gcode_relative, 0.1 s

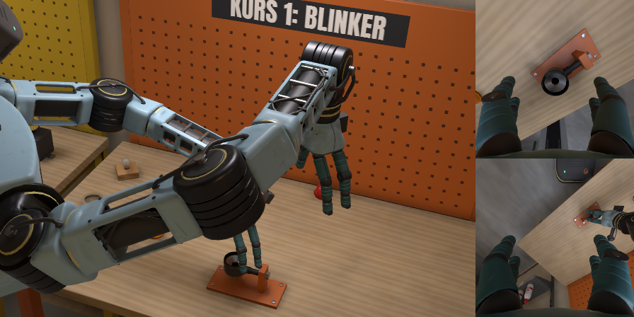R 536 -240 429, 0 0 -100, 0 100 0, 112, tips 19 -66 131, 19 66 131, -19 66 131, -19 -66 131. L 527 -5 111, 0 0 -100, 0 -100 0, 112, tips 19 66 131, 19 -66 131, -19 -66 131, -19 65 131. Base. Camera -45 -951 1067, 43 72 -55, 86 -50 2

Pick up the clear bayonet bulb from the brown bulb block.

T2 G91 G1 X0.2 Y3.1 Z11.0 A-0.3 B-0.5 C0.5 S92.4
